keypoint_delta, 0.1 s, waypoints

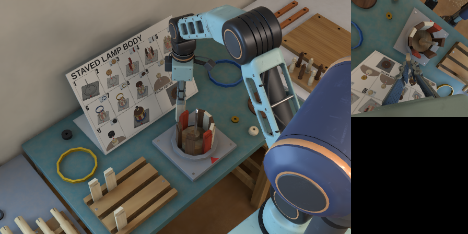R 29 1064 919, -1 100 -1, -2 -1 -100, 9. Base. Camera 2028, 1 78 62, 100 -1 0

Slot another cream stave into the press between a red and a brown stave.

R531503498497499491506500510 B500500500
